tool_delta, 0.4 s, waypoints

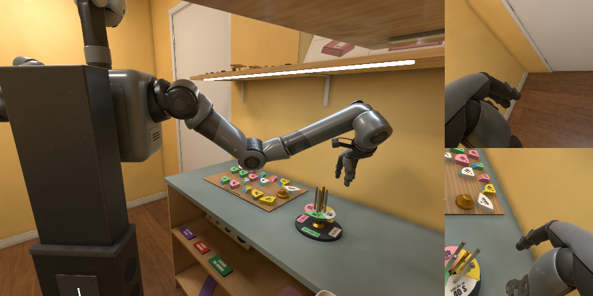R 413 298 690, 2 100 -1, 21 0 98, 75, tips 17 36 123, 29 102 125, 6 153 101, -16 89 121. L -762 87 1046, 1 100 0, -6 0 -100, 96, tips 17 13 122, 29 -106 123, 6 -107 125, -18 -107 121. Base. Camera 495, 0 25 97, 100 1 0

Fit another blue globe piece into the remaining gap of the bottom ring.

R508500616500502472501t500500500i500499500r500500499 L500500500 B500500500
